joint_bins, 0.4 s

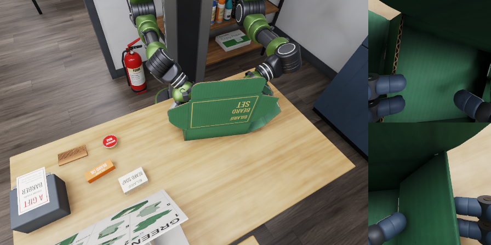R joints -7 -6 103 43 -60 73, 565 -105 878, 65 2 -76, -1 -100 -3, 41, tips 0 -30 129, 12 27 130, -12 28 130. L joints 0 6 96 63 -82 99, 548 68 911, 20 -41 -89, 13 -89 43, 44, tips 0 31 130, 12 -29 130, -12 -30 131. Torso joints 674. Base. Camera 991 -194 1517, -56 10 -82, 15 99 1

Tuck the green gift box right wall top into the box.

129 124 129 128 137 117 45 128 136 125 128 120 125 128 121 125 128 128 137 127 125 136 114 128 128 128 128 128 128 128 128 128 128 128 128 128
